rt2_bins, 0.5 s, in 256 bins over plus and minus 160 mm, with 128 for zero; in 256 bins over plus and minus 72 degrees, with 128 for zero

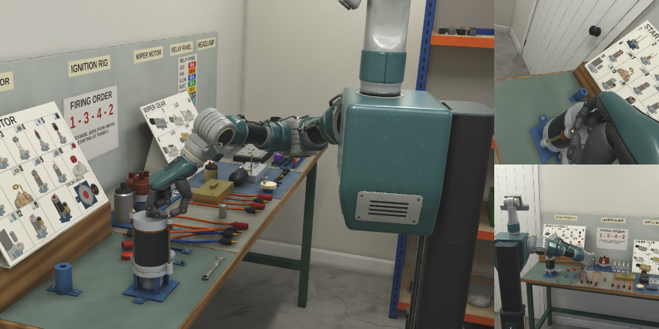R 464 -143 177, 0 -1 -100, 93 38 0, 0, tips 17 34 107, 20 54 108, 7 45 63, -10 43 56, -22 42 51. Base. Camera 158 1017 656, 11 -95 -28, -99 -13 4

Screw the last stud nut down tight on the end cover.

0 128 130 127 128 128 128 237 126 120 130 128 137 130 128 128 129 128 128 129 128 128 128 128 128 128
